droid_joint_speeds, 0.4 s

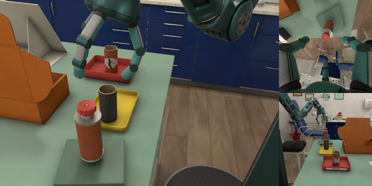R joints -78 28 105 -46 -108 -104, 258 453 1121, 13 32 -94, -96 27 -4, 100, tips 0 -58 153, 50 29 153, -50 29 153. Torso joints 834. Base. Camera -33 720 1320, 48 -67 -56, -80 -60 4

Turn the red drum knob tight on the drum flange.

[-0.04, -0.23, 0.48, -0.05, 0.03, -0.09, 0.32, 0.000, 0.000, 0.000, 0.000, 0.000, 0.000, 0.000, 0.000, 0.000, 0.000, 0.000, 0.000, 0.000]
